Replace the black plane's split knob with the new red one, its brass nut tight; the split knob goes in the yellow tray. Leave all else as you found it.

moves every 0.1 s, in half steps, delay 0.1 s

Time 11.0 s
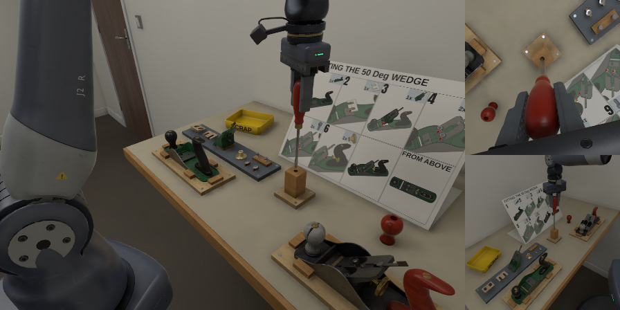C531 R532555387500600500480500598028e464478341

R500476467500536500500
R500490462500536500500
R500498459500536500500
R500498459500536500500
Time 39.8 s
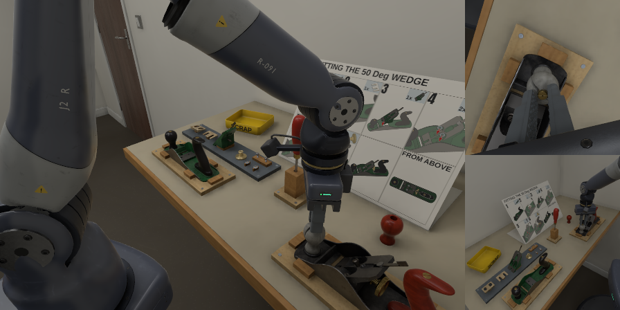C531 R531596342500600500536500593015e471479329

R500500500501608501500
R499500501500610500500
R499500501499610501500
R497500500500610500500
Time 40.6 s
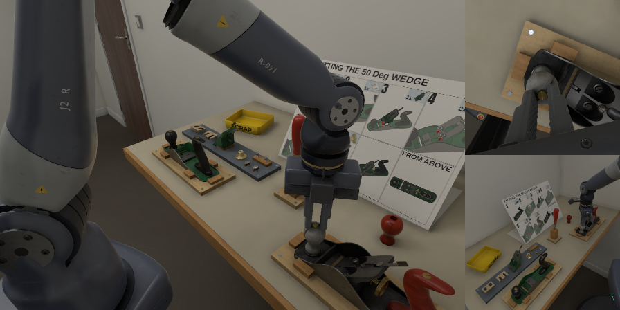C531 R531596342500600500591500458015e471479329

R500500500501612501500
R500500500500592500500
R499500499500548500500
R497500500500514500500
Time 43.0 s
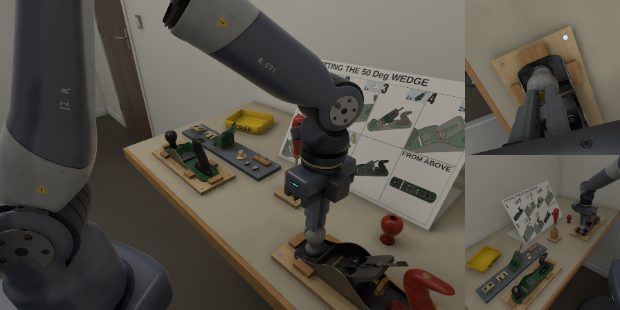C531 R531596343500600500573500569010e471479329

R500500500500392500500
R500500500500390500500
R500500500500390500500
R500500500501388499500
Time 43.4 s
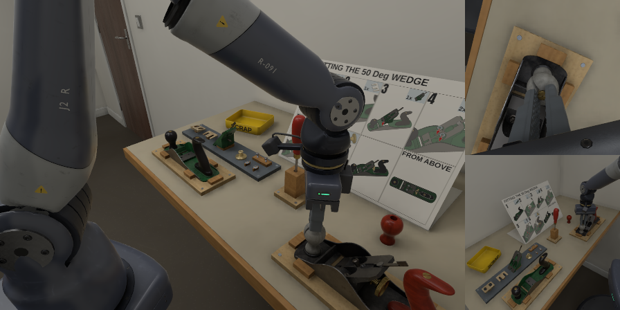C531 R531596342500600500500500600010e471479329

R500500500501390499500
R500500500499390499500
R500500500499390499500
R500500500500390500500
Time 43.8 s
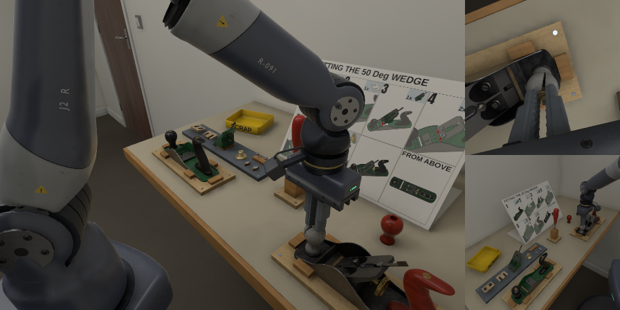C531 R531596342500600500426500568010e471479329

R500500500501390499500
R500500500501390499500
R499500501500388500500
R499500501500390500500
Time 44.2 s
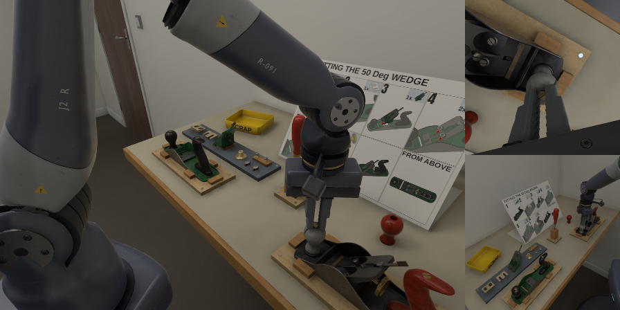C531 R531596342500600500400500491010e472479329

R499500501501392499500
R499500501501390499500
R499500501500388500500
R499500501500390500500
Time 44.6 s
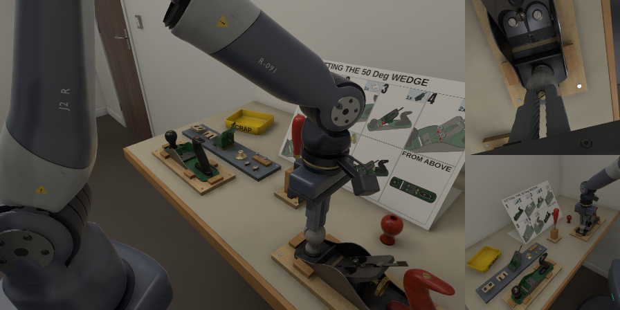C531 R531596342500600500438500421010e472480329

R499500501501392499500
R499500501501408499500
R499500501500450500500
R499500501500484500500
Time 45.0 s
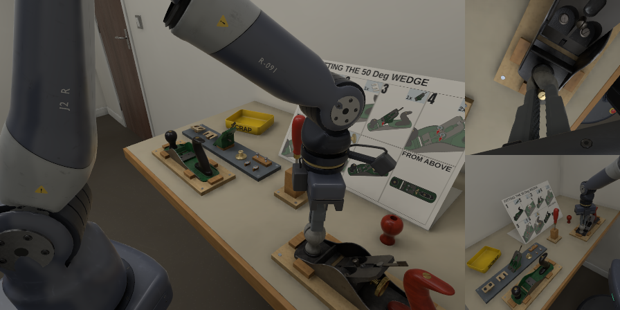C531 R531596342500600500496500400010e471479329

hold
hold
R499500501500502500505
hold
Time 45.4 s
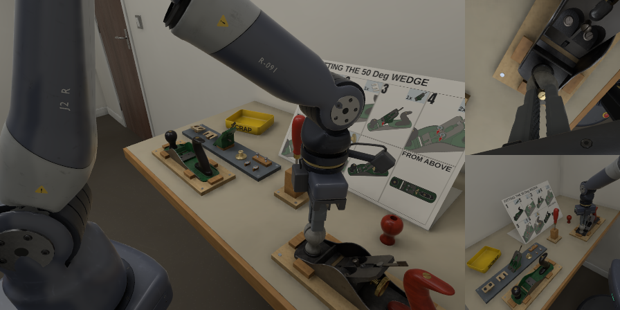C531 R531596343500600500497500400015e471479329

hold
hold
R499500499500516500500
R499500499500558500500
R500500500500594500500
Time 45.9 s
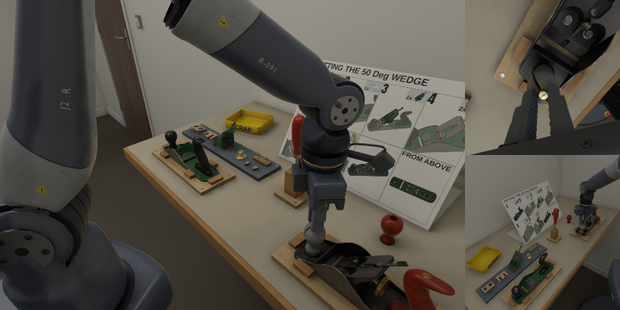C531 R531596343500600500486500401015e471479329

R500498500500608500500
R500498500500612500500
R499500499500608500500
R499500499500608500500
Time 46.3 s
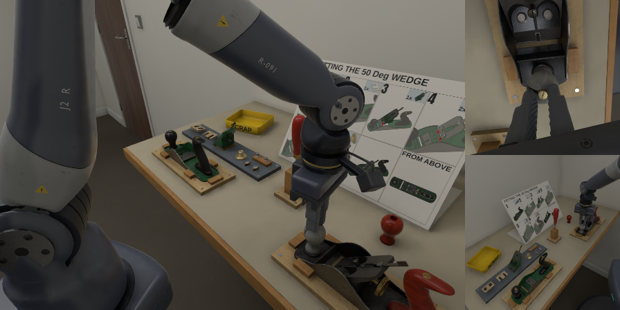C531 R531596343500600500419500441015e471479329

R500500500500610500500
R500498500501610501500
R500498500501610501500
R499500499500612500500
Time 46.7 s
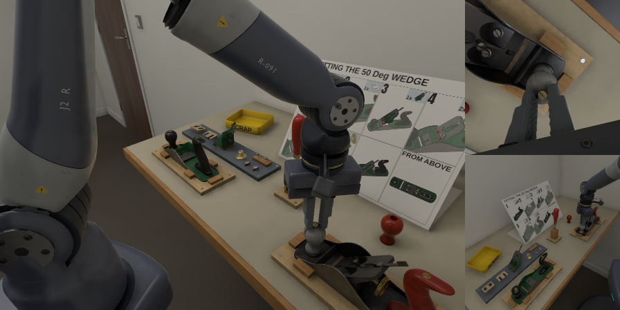C531 R531596343500600500402500518015e471479329

R499500499499610501500
R500500500499610501500
R500500500500612500500
R499498501500610500500
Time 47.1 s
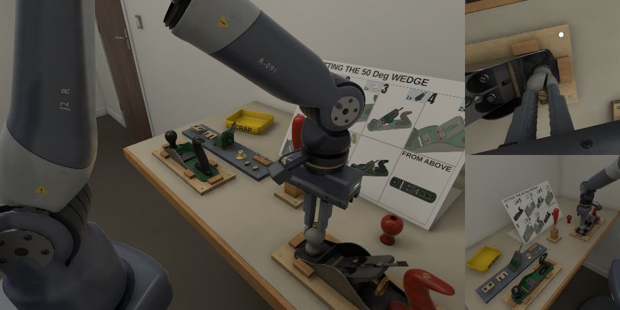C531 R531596343500600500448500585015e471479329

R497498500500608500500
R500500500500608500500
R500500500501610501500
R500500500501612501500
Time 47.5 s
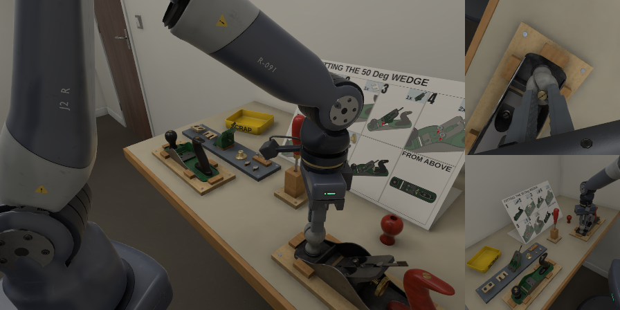C531 R531596343500600500526500596015e472479329

R499500499500608500500
R499500499500608500500
R499498499500610500500
R500498500500612500500
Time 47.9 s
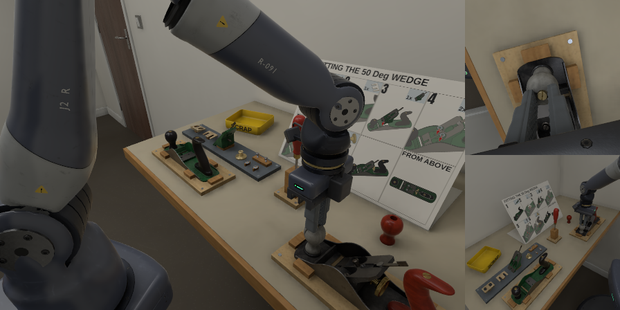C531 R531596343500600500588500547015e471479329

R500500500500612500500
R500500500500612500500
R499500499500610500500
R497498500500608500500
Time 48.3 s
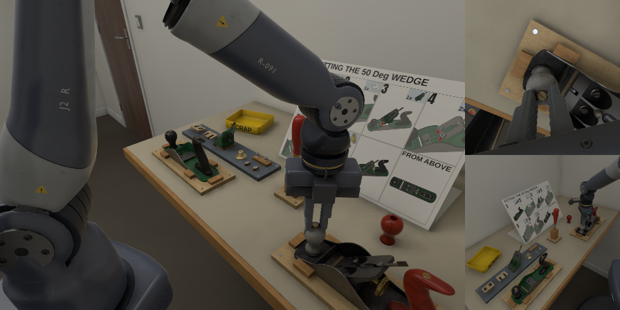C531 R531596342500600500594500466015e471479329

R499498501501608501500
R500500500501592501500
R500500500499550501500
hold
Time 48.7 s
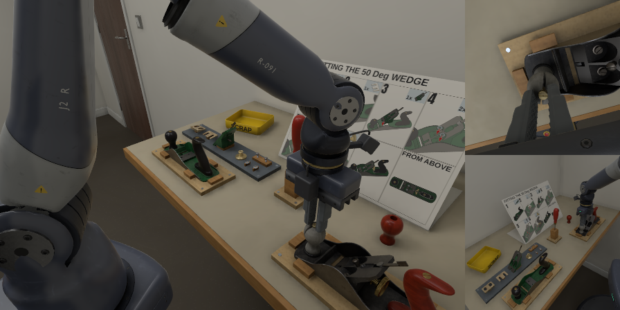C531 R531596343500600500549500413015e471479329

R500500500500502500500
R499500499501500499496
hold
R500498500500500500500
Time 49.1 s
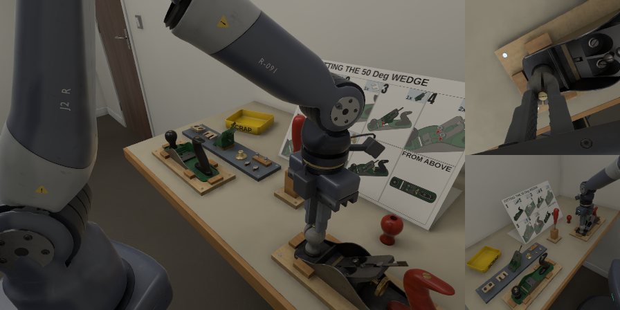C531 R531596343500600500547500412011e471479329

R500500500500500500497
hold
hold
R500500500500498500500
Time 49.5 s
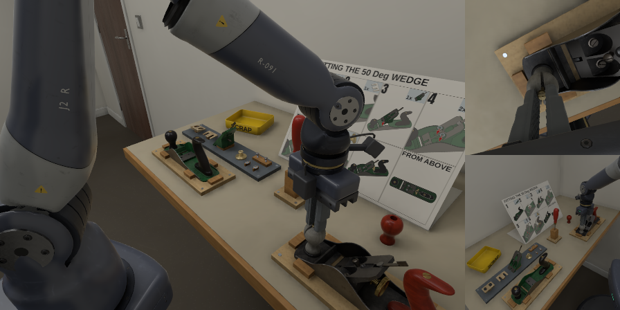C531 R531596343500600500547500412010e471479329

R500500500500464500500
R500500500500420500500
R500500500500396500500
R500500500500392500500
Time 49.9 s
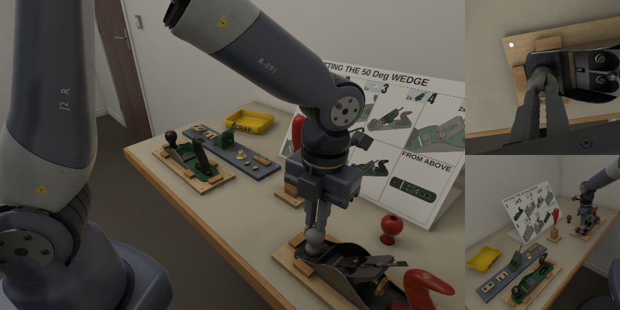C531 R531596343500600500583500445010e472479329

R500500500499390499500
R500500500500390497500
R500500500501390499500
R500500500500390500500
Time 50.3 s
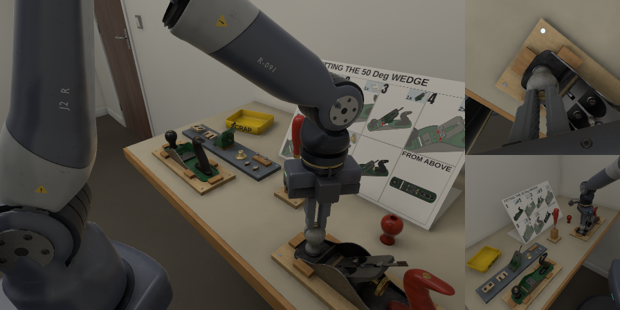C531 R531596343500600500597500524010e471479329

R500500500500390500500
R500500500500390500500
R500500500500390500500
R500500500501390499500
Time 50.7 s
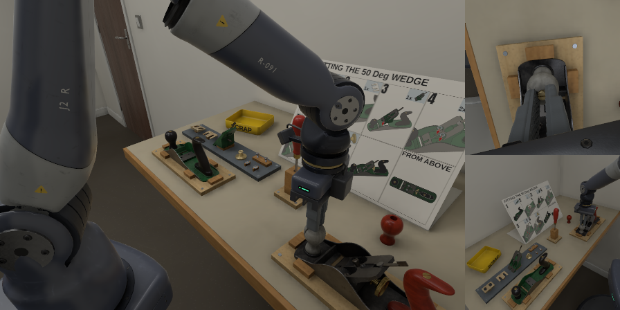C531 R531596343500600500548500587010e471479329

R500500500501392499500
R500500500500390500500
R500500500499390499500
R500500500500390497500
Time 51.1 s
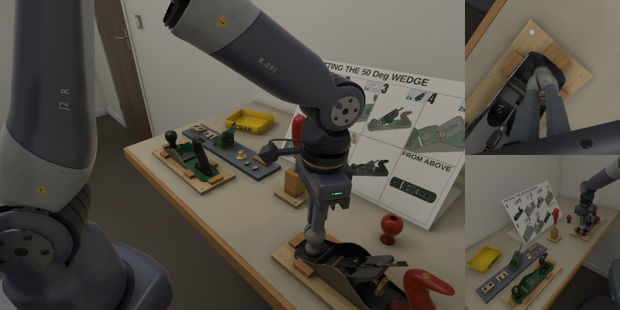C531 R531596342500600500469500595010e471479329

R500500500501390499500
R500500500500390500500
R500500500500388500500
R500500500500390500500
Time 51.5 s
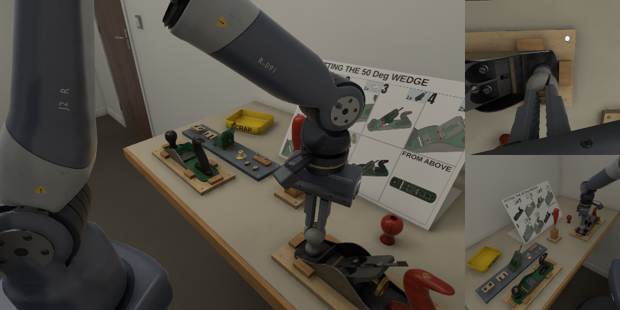C531 R531596342500600500409500542010e471479329

R500500500499390499500
R499500501500390497500
R499500501501390499500
R499500501500388500500
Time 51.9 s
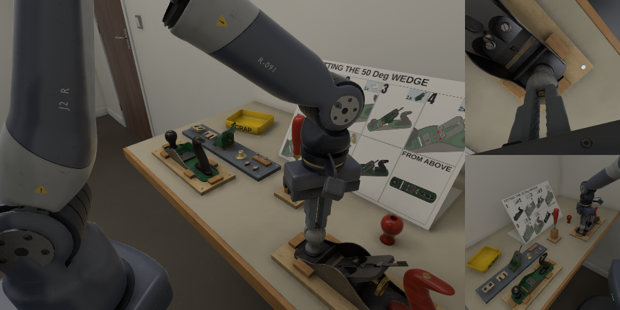C531 R531596342500600500407500463010e471479329

R499500501500390500500
R499500501500392500500
R499500501500392500500
R499500501501394499500
